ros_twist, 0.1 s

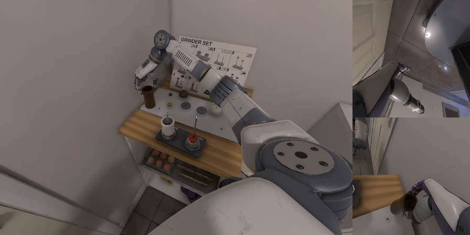R 646 -277 1004, 0 0 -100, 29 96 0, 45, tips 15 15 124, 24 76 125, 6 75 125, -10 41 58, -21 41 53. L 118 216 583, -98 2 -21, -19 -46 87, 96, tips 15 12 123, 21 -106 124, 4 -106 125, -13 -107 122, -28 -104 102. Base. Head -37 47. Camera 114 -48 1414, 54 -41 -73, -60 -80 0

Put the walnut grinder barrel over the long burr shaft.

right_twist: {linear: {x: -0.144, y: -0.011, z: 0.166}, angular: {x: 0.00, y: 0.00, z: 0.00}}
right_gripper: {position: 0.031}
right_thumb: {thumb_x: 0.000, thumb_y: 0.000, thumb_z: 0.000}
right_index: {index_x: 0.000, index_y: 0.000, index_z: 0.000}
right_middle: {middle_x: 0.000, middle_y: 0.000, middle_z: 0.000}
right_ring: {ring_x: 0.000, ring_y: 0.000, ring_z: 0.000}
right_little: {little_x: 0.000, little_y: 0.000, little_z: 0.000}
left_twist: {linear: {x: 0.000, y: 0.000, z: 0.000}, angular: {x: 0.00, y: 0.00, z: 0.00}}
left_gripper: {position: 0.096}
left_thumb: {thumb_x: 0.000, thumb_y: 0.000, thumb_z: 0.000}
left_index: {index_x: 0.000, index_y: 0.000, index_z: 0.000}
left_middle: {middle_x: 0.000, middle_y: 0.000, middle_z: 0.000}
left_ring: {ring_x: 0.000, ring_y: 0.000, ring_z: 0.000}
left_little: {little_x: 0.000, little_y: 0.000, little_z: 0.000}
cmd_vel: {linear: {x: 0.000, y: 0.000}, angular: {z: 0.00}}
head: {pan: 0.00, tilt: 0.00}
